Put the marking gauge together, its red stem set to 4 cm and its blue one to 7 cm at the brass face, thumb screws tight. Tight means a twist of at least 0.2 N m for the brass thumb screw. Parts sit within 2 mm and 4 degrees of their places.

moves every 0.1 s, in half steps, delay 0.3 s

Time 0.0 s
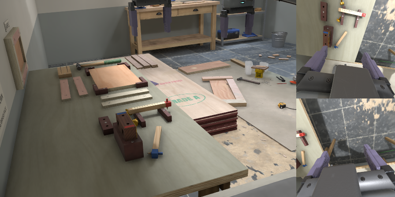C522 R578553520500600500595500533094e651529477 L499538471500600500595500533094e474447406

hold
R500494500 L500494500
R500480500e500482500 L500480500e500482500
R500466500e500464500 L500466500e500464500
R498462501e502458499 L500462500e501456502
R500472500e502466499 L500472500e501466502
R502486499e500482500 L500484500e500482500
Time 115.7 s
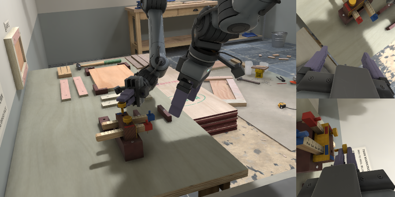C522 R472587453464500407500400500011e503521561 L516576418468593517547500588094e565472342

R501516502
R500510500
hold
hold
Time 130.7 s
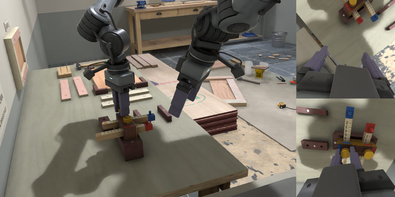C522 R473594451499600500540500408025e469509525 L516576418468593517547500588094e565472342

R505500496499610498500
R505500496499610498500
R505502496499608498500
R503502497499608498500
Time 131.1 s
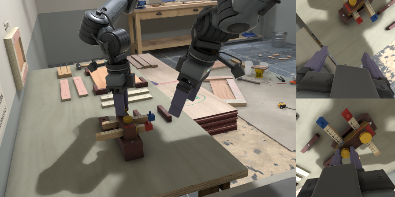C522 R473594452499600500458500409025e480516527 L516576418468593517547500588094e565472342

R503500497500610500500
R503500495500610500500
R503500495500608500500
R501500496500608500500
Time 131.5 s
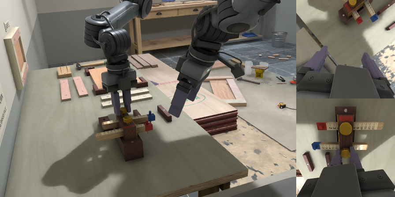C522 R473594452500600500405500470025e492521528 L516576418468593517547500588094e565472342

R501500498500610500500
R501500498500610500500
R499500498500610500500
R499500498500610500500
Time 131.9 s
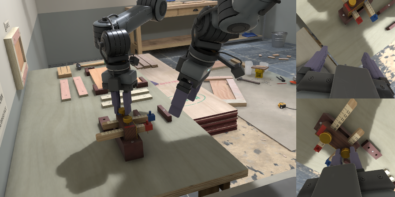C522 R473594452500600500414500550025e504524530 L516576418468593517547500588094e565472342

R499500498500608500500
R499500498500608500500
R500500500500608500500
R500500500500602500510
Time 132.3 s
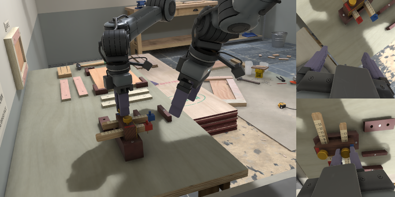C522 R474594451500600500480500598025e511525531 L516576418468593517547500588094e565472342

R500500500500562500500
R501500502500520500500
hold
R500500500500492500500
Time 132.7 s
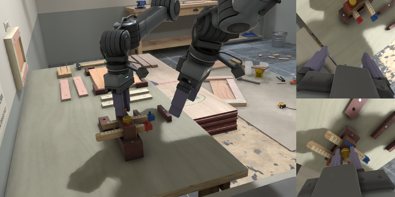C522 R473594451500600500554500584025e513525531 L516576418468593517547500588094e565472342

R499500498500452500500
R499500498500412500500
R500500500500394500500
R500500500500390500500
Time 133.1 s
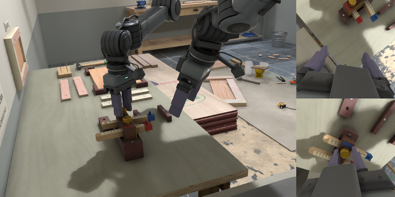C522 R474595452500600500551500586035e513525532 L516576418468593517547500588094e565472342

R500500500500392500500e473498493
R500500500500392500500
R498500501500392500500
R500500500501392498500
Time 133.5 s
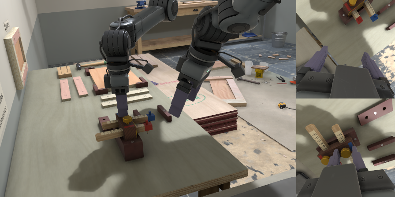C522 R474595451500600500473500596035e509525531 L516576418468593517547500588094e565472342

R499500498501392498500
R499500498500392500500e451488486
R500500500500392500500
R500500500500392500500
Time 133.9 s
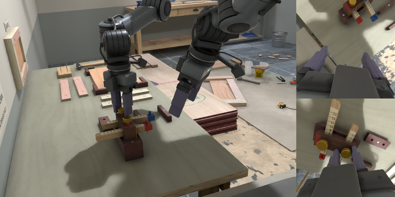C522 R474595452500600500410500544035e502524529 L516576418468593517547500588094e565472342

R502500499499392498500
R500500500501392498500
R498500501502392499500
R500500500500392500500
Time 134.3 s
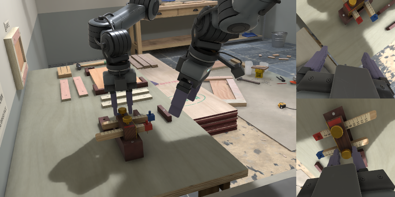C522 R474595451499600500407499463035e488520527 L516576418468593517547500588094e565472342

R501500502500392500500
R500500500500392500500
R499500498499392498500
R500500500499392498500
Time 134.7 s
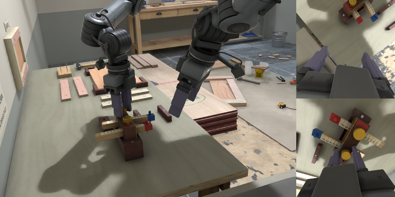C522 R474595451500600500465500406035e476514526 L516576418468593517547500588094e565472342

R500498500500392500500
R500498500500392500500
R499500498500392500500
R500500500500392500500
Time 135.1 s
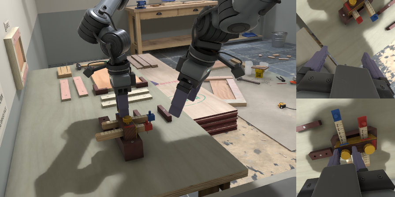C522 R473595452500600500546500411035e466507523 L516576418468593517547500588094e565472342

R502500499500390500500e475472486
R501500498499390498500
R500500500499392498500
R498498501500392500500
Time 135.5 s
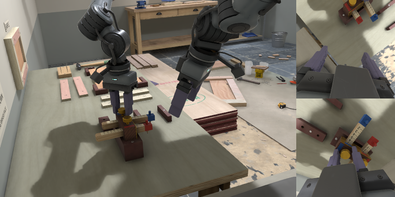C522 R473595451499600500597501474035e459500520 L516576418468593517547500588094e565472342

R500498500500392500500
R502500499500392500500
R500500500500390500500
R500500500500398500500
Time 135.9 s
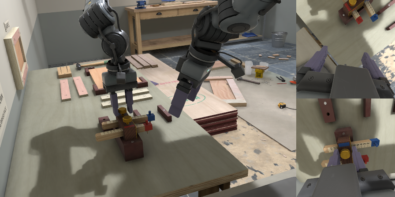C522 R473595452500600500584500554035e454493515 L516576418468593517547500588094e565472342

R499500498500438500500
R500500500500480500500
hold
R500500500500500500500
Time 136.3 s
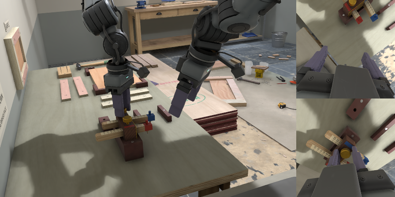C522 R473595451500600500523500597035e451486510 L516576418468593517547500588094e565472342

Re503506503
hold
hold
R500500500500500500466
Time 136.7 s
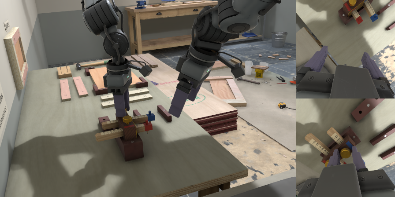C522 R473595451500600500519500598035e451486510 L516576418468593517547500588094e565472342

hold
hold
hold
hold
hold
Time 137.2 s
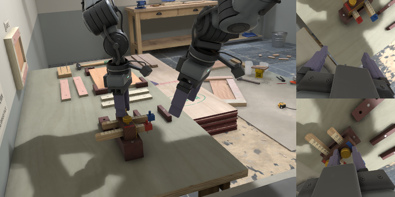C522 R474595451500600500519500598034e451486510 L516576418468593517547500588094e565472342

R500498500500508500500
R500500500500546500500
R500500500500588500500
R498500501500606500500
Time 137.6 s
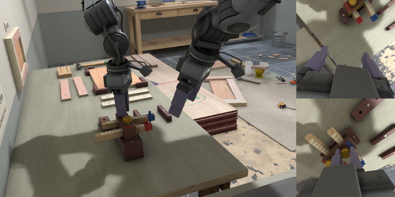C522 R474595451500600500521500598025e451487511 L516576418468593517547500588094e565472342

R498500501500608500500
R501500502500610500500
R501500502500610500500
R501500502499608498500
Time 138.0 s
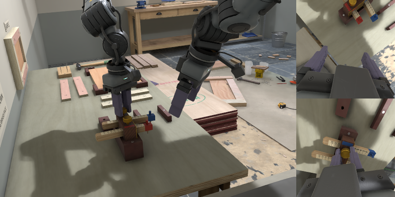C522 R474595451500600500582500558025e454493515 L516576418468593517547500588094e565472342

R501500502499608498500
R502500501499610498500e532538520
R502500501499610498500
R504500501499608498500
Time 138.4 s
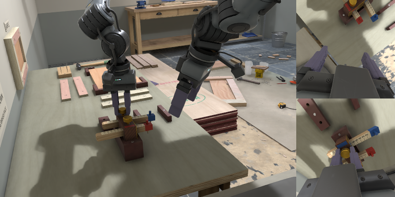C522 R473595451500600500598500478025e460501520 L516576418468593517547500588094e565472342

R504500501499608498500
R504500501499608498500
R504500501499610498500
R506500498499610498500
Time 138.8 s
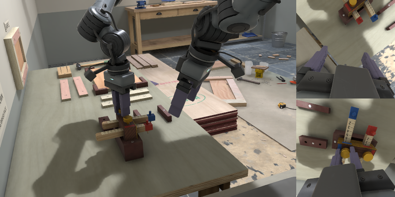C522 R473595451499600500549500413025e467508524 L516576418468593517547500588094e565472342

R506500498499608498500e551530505
R505500496499608498500
R505500496499610498500
R505500496499610498500
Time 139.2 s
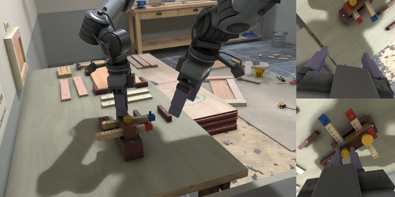C522 R473595452499600500468500405025e476514526 L516576418468593517547500588094e565472342

R503500497499608498500
R503500497499608498500
R503500495500610500500
R503500495500610500500
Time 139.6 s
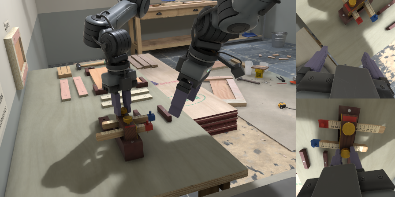C522 R473595452500600500408500460025e488520527 L516576418468593517547500588094e565472342

R501500496500610500500
R501500496500608500500
R501500496498608501500
R501500498498610501500
